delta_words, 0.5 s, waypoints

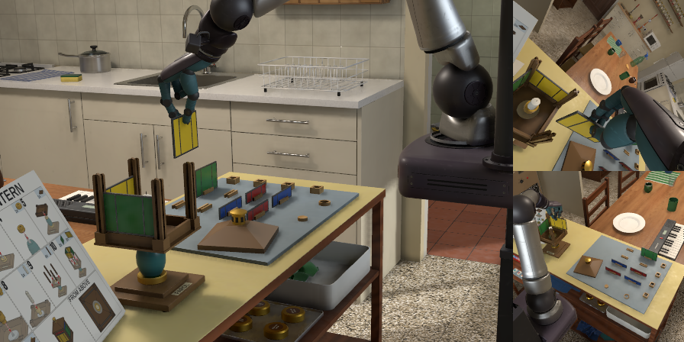R -151 277 1459, 2 99 15, -92 -4 40, 0, tips 15 38 124, 25 51 125, 6 53 125, -10 42 56, -22 41 51. Base. Camera 1460, -1 26 97, 100 3 0

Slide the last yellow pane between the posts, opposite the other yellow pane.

R left 13 up 5 near 109 ccw 1t502516494i497491496m500493497r500499500l501499500
